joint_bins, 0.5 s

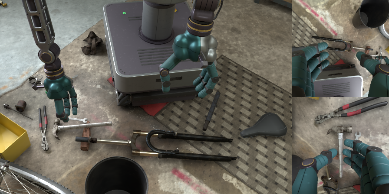R joints 74 103 12 60 25 -1 83, 373 -531 111, 25 8 -96, -95 19 -23, 17, tips 0 -26 231, 37 24 234, 0 20 234, -37 25 234. L joints -28 77 -18 101 3 -1 105, 627 -54 526, 16 -8 -98, -8 -100 6, 102, tips 0 73 232, 37 -56 235, 0 -56 235, -37 -56 235. Torso joints 22. Camera 1372 -420 1402, -62 18 -76, 20 98 7

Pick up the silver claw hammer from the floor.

129 130 128 124 128 130 127 48 128 128 128 128 128 128 128 130 128 128 128 128 128 128 128 128 128 128 128 76 128 114 128 128 142 128 128 142 128 128 142 128 128
